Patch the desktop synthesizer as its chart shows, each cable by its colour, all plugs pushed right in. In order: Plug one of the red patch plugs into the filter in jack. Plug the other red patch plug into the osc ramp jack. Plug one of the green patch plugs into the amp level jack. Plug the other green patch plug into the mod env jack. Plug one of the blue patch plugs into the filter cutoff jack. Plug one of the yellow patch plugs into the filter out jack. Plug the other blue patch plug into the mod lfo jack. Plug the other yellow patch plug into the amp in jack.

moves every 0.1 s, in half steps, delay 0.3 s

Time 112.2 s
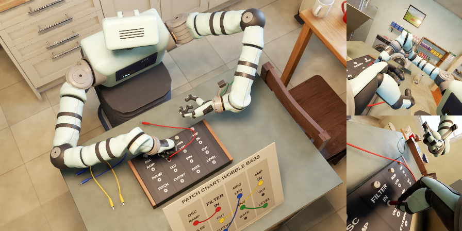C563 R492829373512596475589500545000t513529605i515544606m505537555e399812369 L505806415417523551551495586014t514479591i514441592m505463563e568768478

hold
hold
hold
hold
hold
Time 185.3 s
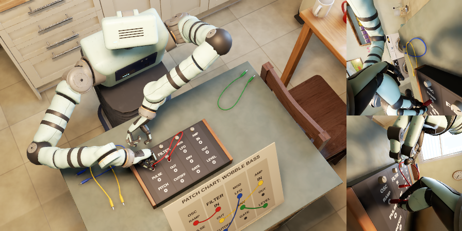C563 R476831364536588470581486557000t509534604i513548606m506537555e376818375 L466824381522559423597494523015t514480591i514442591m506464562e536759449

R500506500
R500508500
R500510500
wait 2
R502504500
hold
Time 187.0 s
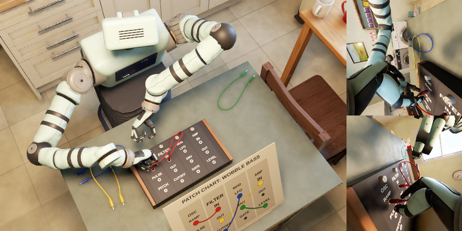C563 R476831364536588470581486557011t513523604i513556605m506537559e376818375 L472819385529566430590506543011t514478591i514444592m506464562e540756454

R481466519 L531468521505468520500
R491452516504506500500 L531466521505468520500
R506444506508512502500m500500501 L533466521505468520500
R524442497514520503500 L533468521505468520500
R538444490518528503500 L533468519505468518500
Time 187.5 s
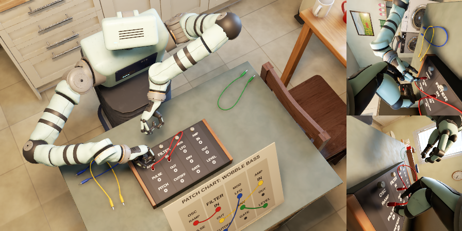C563 R473826367536588470581486557012t513522604i512557605m505537561e372815376 L481811390534575444570519568012t514478590i514443591m506464562e544752462

R545446488520532503500m500499501 L533466519505468518500
R547448486520534503500 L531468519505470518500
R549452486518532501500 L523476517503476516500
R551458486516530501500 L517482513502484510500
R543468488512524501500 L510490506502492504500
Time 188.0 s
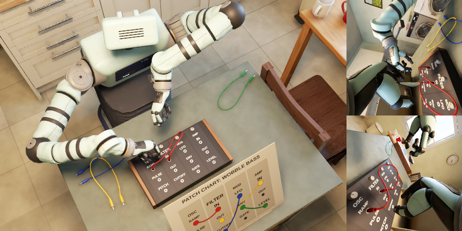C563 R479812365528593476591482536012t513522604i512557605m505537562e381805372 L490802396533584458542526587012t514478590i514443591m506464562e547749470

R530478491508516500500
R516488495
hold
hold
hold
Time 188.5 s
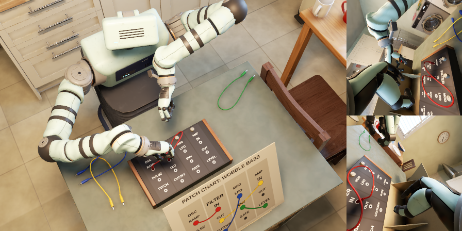C563 R491803361521596484598481511012t513522604i512557605m505536563e394797370 L494799398531588464528527592012t514478590i514443591m506464562e549748474

hold
L508498500500492508500
L532504497503474524500
L564512495508448544500e540536500
L598524494511420565500e556552504
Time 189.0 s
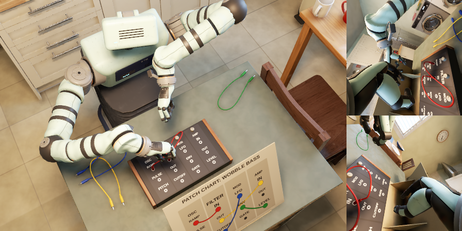C563 R491802361521596483598480510012t513522604i512557605m505536563e395797370 L494799398531588464528527592012t514478590i514443591m506464562e549748474

L628540502514392581500e565562515
L653556517516366591500e571572527
L674574540518340593500e572580541
L683590570520320587500e568584557
L678600604527308575500e557582569
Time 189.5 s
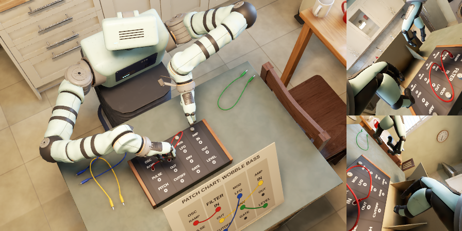C563 R491803361521596483598480510012t513522604i512557605m505536563e395797370 L514805397500598482459516590012t514478590i514443591m506464562e561758476

L662600635535302560500e543574574
L635588660546304542500e528560581
L602572673555316528500e517550579
L571550667559336517500e507536572
L544528648560362511500e499522558
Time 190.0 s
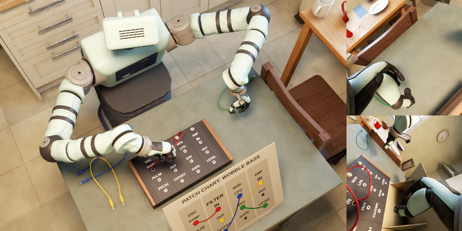C563 R492802361521596483598480510012t513522604i512557605m505536563e395796370 L561830419468586461431451448012t514478590i514443591m506464562e578780495

L521512619554390506500
L508502586544422504500
L502496550528454501500
L499496522514480501500
hold
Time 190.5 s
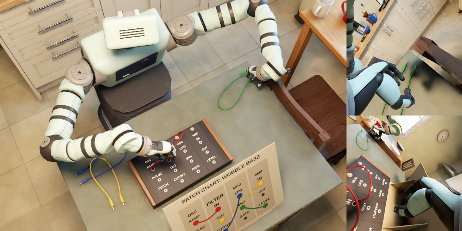C563 R492802361521596483598480510012t513522604i512557605m505536563e395797370 L580843461499599487558490419012t514478590i514443591m506464562e579788516

hold
hold
hold
hold
L496498500
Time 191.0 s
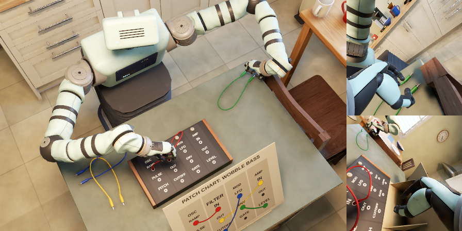C563 R492802361521596483598480510012t513522604i512557605m505536563e395797370 L581842468500600500574500432012t514478590i514443591m506464562e578788519

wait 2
L498504502
L496514502
L496526502500502500500
L498534500500504498500
L498530500
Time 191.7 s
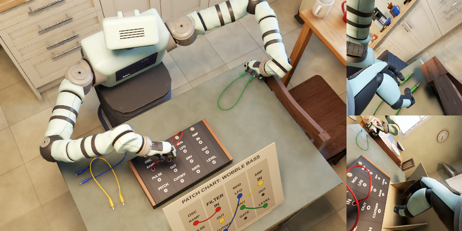C563 R492802361521596483598480510012t513522604i512557605m505536563e395797370 L580843468500600500574500432012t514478590i514443591m506464562e578788519

L498522502
L498514502
L498506502
hold
L498500502i500500501
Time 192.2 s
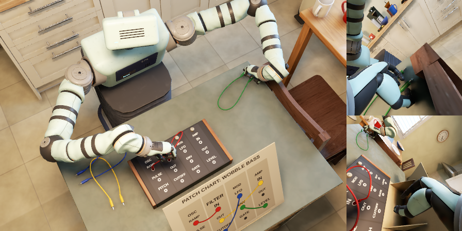C563 R492803361521596483598480510012t513522604i512557605m505536563e395797370 L580852468500600500572500431012t514478590i514443591m506464562e579790518

hold
Lt501500501i500500502
Lt501498501i500501502
L500500500t501495500i500504501
Li500504501
Li500504501
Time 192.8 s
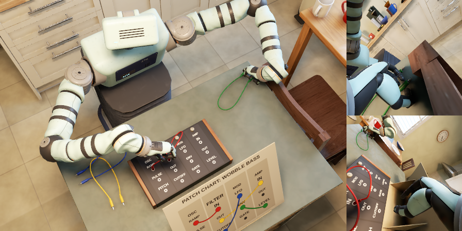C563 R492802361521596483598480510012t513522604i512557605m505536563e395797370 L580853468500600500572500431012t514478590i515444591m506464562e579791518

Lt500498500i501504501
Li501504501
Lt499498501i500504501
Lt500498500i500504500
Lt500497500i500504501
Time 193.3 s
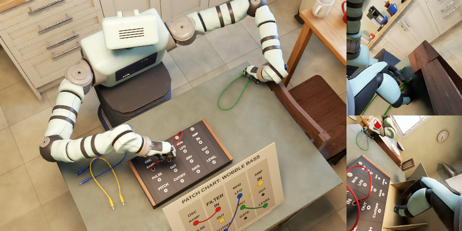C563 R492802361521596483598480510012t513522604i512557605m505536563e395797370 L580852468500600500572500431004t515473590i515449591m506464562e579791517

Lt500500499i500501500
Lt500498499i500502499m500500498
Lt500498498m500500497
Lt501496499i501503499
Lm500500497
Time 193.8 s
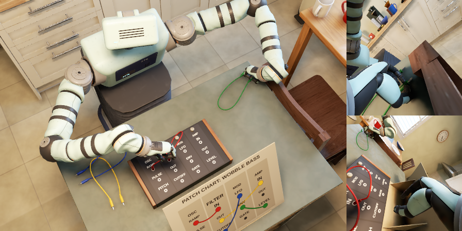C563 R492802361521596483598480510012t513522604i512557605m505536563e395797370 L580852468501600500572500431001t515472591i515453591m506464562e579791518

Lm500500497
Lt500497499
Lm500500497
Lt500496499i500504499
L500496502t500495498i500505498
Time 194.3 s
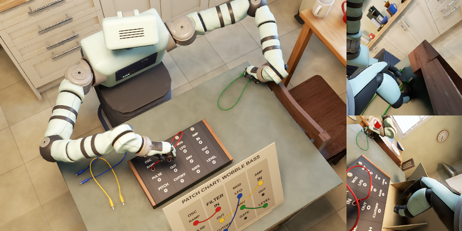C563 R492802361521596483598480510012t513522604i512557605m505536563e395797370 L580853468500600500572500431000t515471590i516453591m506464558e579791517

L500490502m500499498
L498482502t501494498i501506498
L496474502
L498474502t501494497m500499499
L498476502
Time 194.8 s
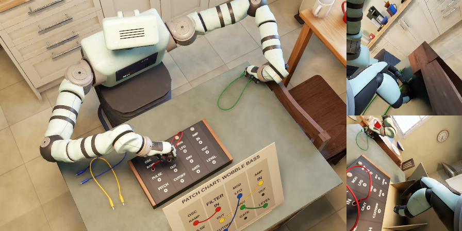C563 R492803361521596483598480510012t513522604i512557605m505536563e395797370 L580852468500600500572500431000t514471590i516453591m506463554e579790518

L498484500
hold
hold
hold
L492480496498502504500
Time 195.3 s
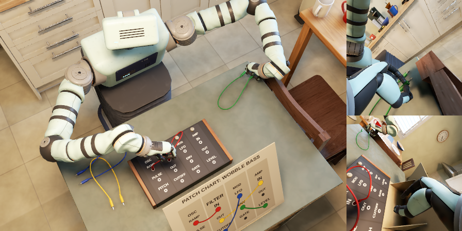C563 R492802361521596483598480510012t513522604i512557605m505536563e395797370 L580847468501600500572499431000t515471590i516454592m506462553e578789519

R498494504 L485462485496502508500
R506482510502504500500 L475446471489502516500
R515470523504510500500 L466436458485504523500
R532460543508516498500 L460440450481504527500
R549458562510520498500 L457446442479504531500
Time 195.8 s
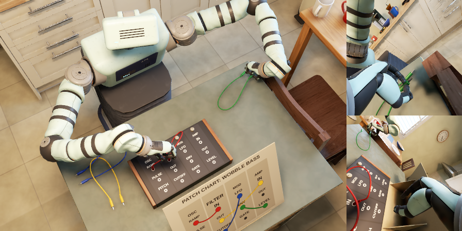C563 R492802362521596483598480510012t513522604i512557605m505536563e395796370 L578841465496600497572501430000t515471590i516454592m506462553e578789518

R561464575510524498500 L453452440479504533500
R564474581510524496500 L451458438479504533500
R566484583510524496500 L449462434477504531500
R566490585510524498500 L447464432477504531500
R566496585510524496500 L445468432479504533500
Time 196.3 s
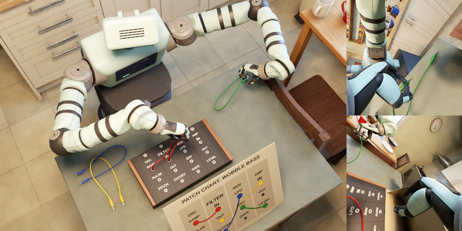C563 R505793377519597488597480490012t513522604i512557605m505536563e406786371 L566827449469593480568507427000t515471590i516454592m506462553e580788511

R566504583510524496500 L445472432479504533500
R566514581510522496500 L443476429477504533500e500516448
R563522579510522496500 L443482429477502533500e498518444
R557536571510522496500 L445492430479502531500e499534442
R549548558510520496500 L447502434481502527500e496540444
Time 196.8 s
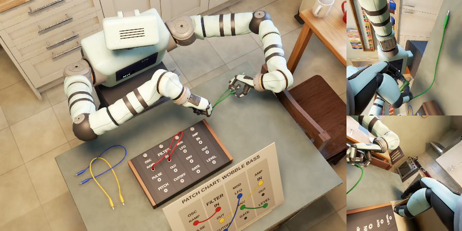C563 R524793400518598493592481466012t513522604i512557605m505536563e427774379 L551818430442574466561512422000t515471590i516454592m506462553e581793498

R532548537508514498500 L458510448485502521500e494532456
R515538519504508498500 L471514469489500514500t500495498i501506496
R504522510 L483510487
hold
L496498500
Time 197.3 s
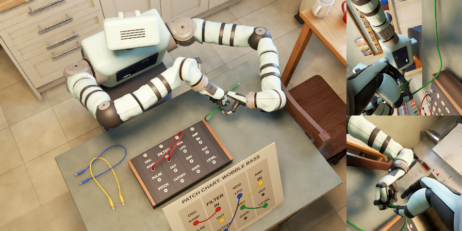C563 R538804414519598498584483449012t513522604i512557605m505536563e445772389 L538817413425551458555513418000t515471590i516454592m506462553e580799483

L498498500
hold
hold
R494496500
hold
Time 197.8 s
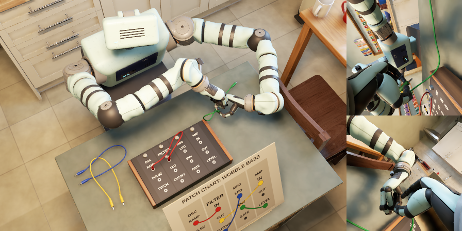C563 R539806415519598498584483449012t513522604i512557605m505536563e446773389 L537819412425550457556512418001t514471590i516454591m506462553e580801482

R494496500
hold
hold
hold
hold
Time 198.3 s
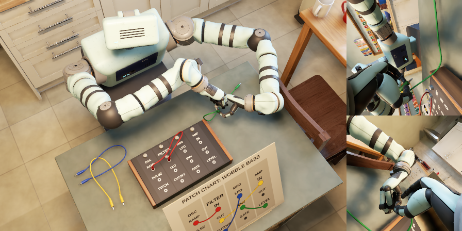C563 R538806415519598498584483449012t513522604i512557605m505536563e446773389 L537819412425550457556512418001t514471590i516454591m506462553e580801482

hold
hold
hold
hold
hold
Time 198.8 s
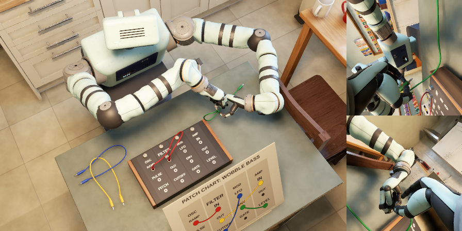C563 R538806415519598498584483449012t513522604i512557605m505536563e446773389 L537819412425550457556512418001t514471590i516454591m506462553e580801482

hold
hold
hold
Lt502494498
hold
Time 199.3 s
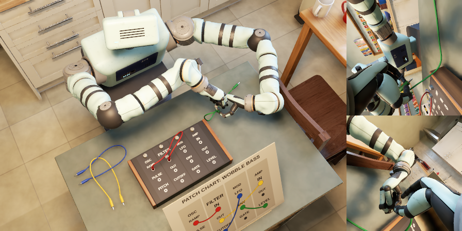C563 R538806415519598498584483449012t513522604i512557605m505536563e446773389 L537819412425550457556512418001t514471590i516454591m506462553e580801482

hold
hold
hold
hold
hold
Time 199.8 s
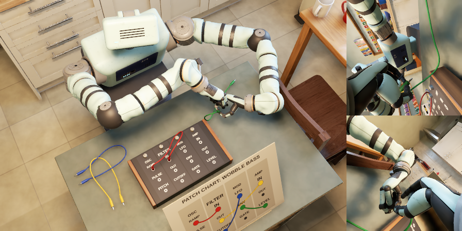C563 R538806415519598498584483449012t513522604i512557605m505536563e446773389 L537819412425550457556512418001t515471591i516454591m506462553e580801482

hold
hold
hold
hold
hold
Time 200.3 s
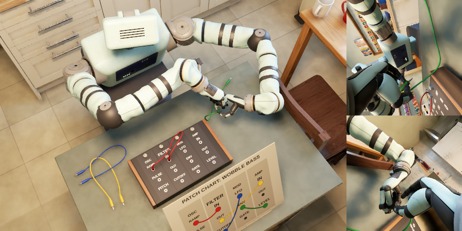C563 R538806415519598498584483449012t513522604i512557605m505536563e446773389 L537819412425550457556512418001t515471591i516454591m506462553e580801482

hold
hold
hold
hold
hold
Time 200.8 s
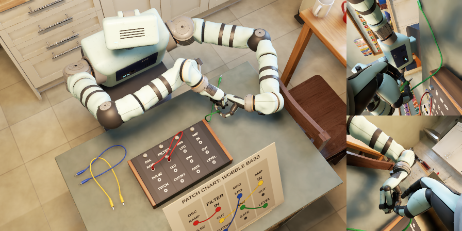C563 R538806415519598498584483449012t513522604i512557605m505536563e446773389 L537819412425550457556512418001t515471591i516454591m506462553e580801482

hold
R496502496
R496510490502498502500
R495516484504496502500
R495518482504496502500
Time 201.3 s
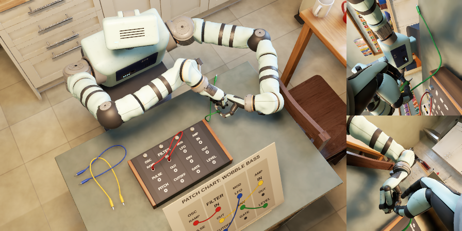C563 R538806415519598498584483449012t513522604i512557605m505536563e446773389 L537819412425550457556512418001t515471591i516454591m506462553e580801482

R495516486504498502500
R496512490
R496506494
R496502496
R496500498
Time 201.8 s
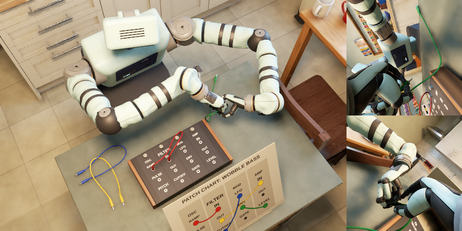C563 R537811411517599502586486450012t513522604i512557605m505536563e444777386 L537819411425550457556512418001t515471591i516454591m506462553e580801482

hold
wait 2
Rt500505500i501494500
R496496504
Rt500505500i501494500
Rt500505500i500494500
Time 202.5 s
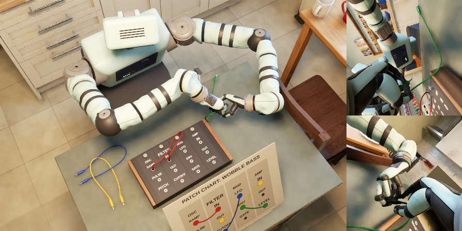C563 R537812410517599502586486450012t513522604i512557605m505536563e444778385 L537819412425550457556512418001t515471591i516454591m506462553e580801482

Rt500504500i500495500
Rt500504500i501494500
Rt500505500i501494499
Rt500502499i500497499
Rt501506497i501494497m500500498
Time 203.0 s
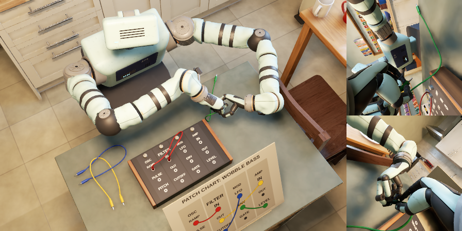C563 R537812410517599502586486450001t513529605i513548606m505536563e444778385 L537819412425550457556512418001t515471591i516454591m506462553e580801482

Rt501507497i501493497m500500497
Rt500508498
Rt500507498i501493498m500500497
Rm500500497
hold
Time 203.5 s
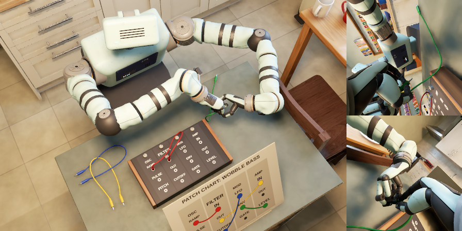C563 R537812410517599502586486450000t513530604i514545605m505536561e444778385 L537818412425550457556512418001t515471591i516454591m506462553e580801482

Rm500500497 Lt500495498i501504498
Lt500498499i500501499
Lt500501500i500499500
Rm500501498 Lt500502500i500499500
Lt500502500i500499500
Lt500503500i500498500
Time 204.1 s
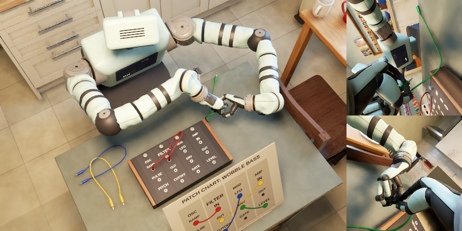C563 R537812410517599502586486450000t513531604i514545606m505536556e444778385 L537819412425550457556512418001t515471591i516453591m506462553e580801482

Lt500505500i499493500m500500501
Lt499508501i498490500m500501505
Lt499505501i499491500
Lt499503500m500500505
Lm500500505
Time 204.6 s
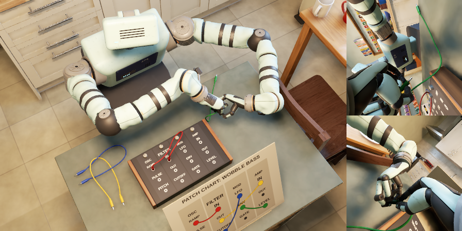C563 R537812410517599502586486450000t513531604i514545606m505537554e444778385 L537819412425550457556512418007t515475591i515450591m506462553e580801482

hold
Lm500501503
hold
hold
L500494504
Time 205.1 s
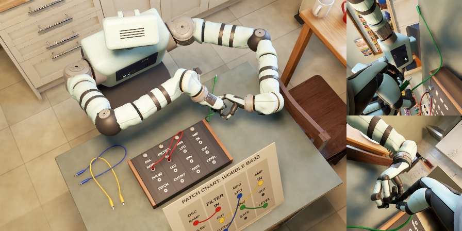C563 R537812410517599502586486450000t513531604i514545606m505537554e444778385 L537819412425550457556512418016t514480591i514441591m506463561e580801482

L506490506
L514486511
R496496498 L518486511
R497496486496500504500 L516492497498496498500
R495496470490500510500 L511502480500492496500
R494494450481500515500 L502516460500490494500
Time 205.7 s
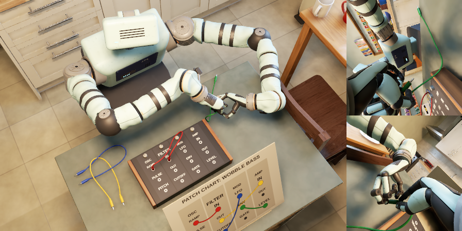C563 R537812410517599502586486450000t513531604i514545606m505537554e444778385 L539817413425550457556512418016t514481591i514441591m506464562e580800483

R493492432475500519500 L496524448500486492500
R493494422473502523500 L494520454498488492500
R494496420471502525500 L495514468498492494500
R493500424471502525500 L497506486
R495508426471502523500 L496498498
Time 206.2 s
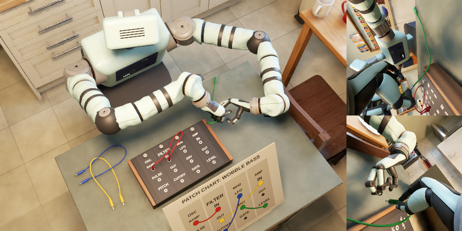C563 R536812398506599489587489452000t513531604i514545606m505537554e444777386 L543820405430553451562510422016t514481591i514441591m506464562e579801479

R495522430473500519500 L496496502500498500500
R495536442479500515500
R494542462488500509500
R495542480494500504500
R496530494496500502500
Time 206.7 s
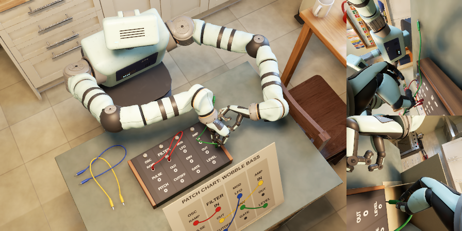C563 R535814376485592464588497453000t513531604i514545606m505537554e448778388 L542823401434554448565508425016t514481591i514441591m506464562e578802476

R496518500
hold
hold
hold
hold
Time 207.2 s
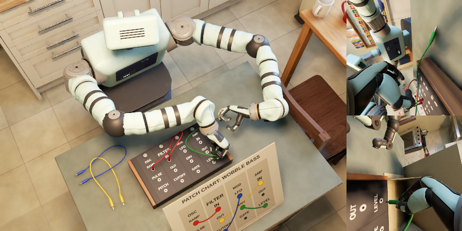C563 R534824370480589459588498453000t513531604i514545606m505537554e449784386 L542823401434554448566508425016t514481591i514441591m506464562e578802476

hold
hold
hold
R496500502500500498500
R496504504502500496500
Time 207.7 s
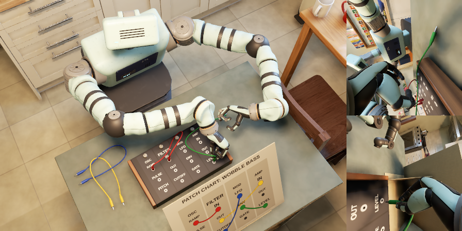C563 R534824370480589459588498453000t513531604i514545606m505537554e449784386 L542823401434554448566508425016t514481591i514441591m506464562e578802476

R496506504502500494500
R496506502502500494500
R496506502
R496506502
R498504502
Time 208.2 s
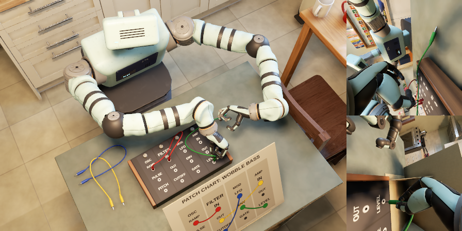C563 R534826370482590459588496453000t513531604i514545606m505537554e448785385 L542823401434554448566508425016t514481591i514441591m506464562e578802476

R498502500
hold
R496498502
hold
hold
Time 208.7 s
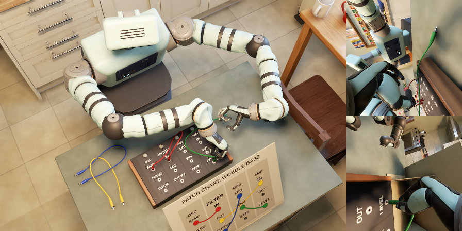C563 R534828370483590460588495453000t512531604i514545606m505537554e447786385 L542823401434554448566508425016t514481591i514441591m506464562e578802476

hold
R496498500
R496500500
R498504500
R498506500
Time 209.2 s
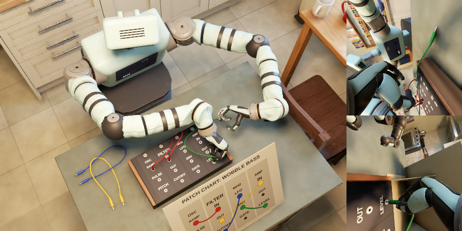C563 R534828371483590460588495453000t512531604i514545606m505537554e447786385 L542823401434554448566508425016t514481591i514441591m506464562e578802476

R496508500
R496510502
R498512500
R498510500
R496512500
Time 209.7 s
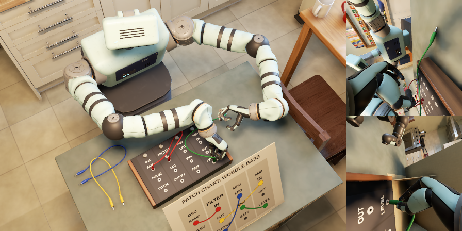C563 R534829370483590460588495453000t512531604i514546606m505537554e447787384 L542822401434554448566508425016t514481591i514441591m506464562e578802476

R496514500
R496514500
R496514500
hold
hold
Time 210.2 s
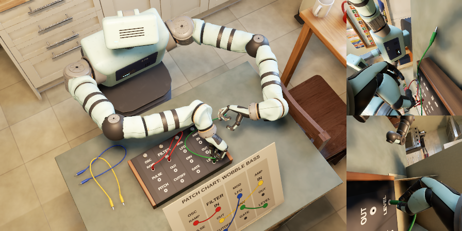C563 R534831371483590459588495453000t510531604i514546606m505537554e448788384 L542822401434554448566508425016t514481591i514441591m506464562e578802476

R494500500t502505499i501494498 L499496512504498494500t500497499i500502500
R494496500t501502500i501498500 L503498526509498486500i500503499
R494496500t500499500i500501500 L506506544515498479500t500498500i500502500
Rt500498500 L508516556519498473500t500497499i500503499
Rt500498500i500502500 L507528560521498469500t500500501i500500501
